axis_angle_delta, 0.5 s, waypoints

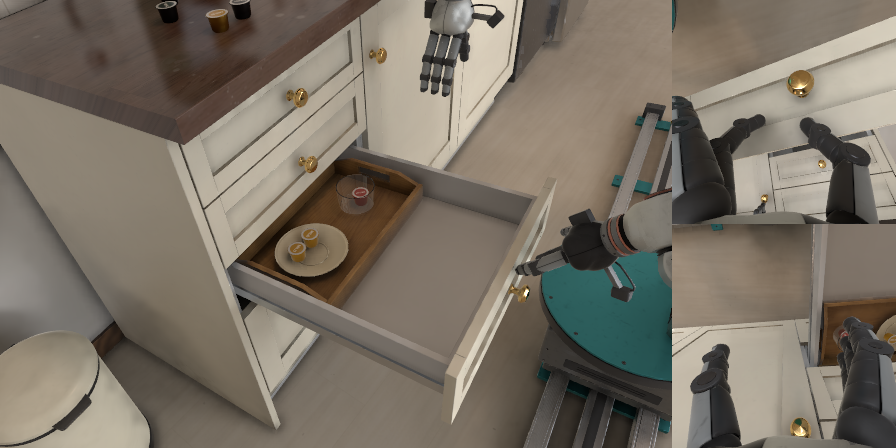R 481 39 262, 0 0 -100, 0 100 0, 126, tips 0 -75 145, 23 74 147, 0 74 147, -23 74 147. L 200 310 85, 67 -4 -74, 32 91 25, 40, tips 0 28 144, 23 -100 131, 0 -30 147, -23 -103 129. Camera 114 960 758, 45 -58 -68, -84 -53 -10

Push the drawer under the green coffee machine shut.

right position: 0.1 -0.1 -0.1; rotation: 0.01 0.83 -0.55 0.1
left position: 13.0 0.0 -0.1; rotation: -0.06 0.01 -1.00 0.5; gripper: 4.4; thumb: 0.0 0.4 0.1; index: 0.0 -0.3 -0.3; middle: 0.0 0.0 0.0; ring: 0.0 0.0 0.0
